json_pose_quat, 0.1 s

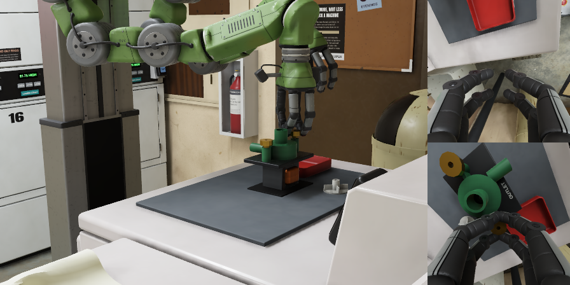R 572 46 125, 0 0 -100, -85 52 0, 0, tips 19 -2 146, 18 4 145, -18 6 146, -18 -5 146. L 487 283 189, 30 6 -95, -92 27 -27, 16, tips 18 16 147, 18 -16 147, -18 -16 147, -18 16 147. Base. Camera 1282 -985 378, -66 72 -22, 74 68 -2
{"right": {"position": [0.572, 0.046, 0.125], "rotation": [0.002, 0.490, -0.872, 0.001], "gripper": 0.000, "thumb": [0.019, -0.002, 0.146], "index": [0.018, 0.004, 0.145], "middle": [-0.018, 0.006, 0.146], "ring": [-0.018, -0.005, 0.146]}, "left": {"position": [0.487, 0.283, 0.189], "rotation": [0.138, -0.602, 0.783, -0.068], "gripper": 0.016, "thumb": [0.018, 0.016, 0.147], "index": [0.018, -0.016, 0.147], "middle": [-0.018, -0.016, 0.147], "ring": [-0.018, 0.016, 0.147]}, "base": [0.000, 0.000, 0.000]}

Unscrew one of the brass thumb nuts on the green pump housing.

{"right": {"position": [0.573, 0.046, 0.125], "rotation": [0.003, 0.689, -0.725, 0.001], "thumb": [0.018, 0.006, 0.142], "index": [0.018, -0.010, 0.138], "middle": [-0.018, -0.011, 0.138], "ring": [-0.018, 0.012, 0.138]}, "left": {"rotation": [0.137, -0.601, 0.784, -0.068], "thumb": [0.018, 0.017, 0.147]}}
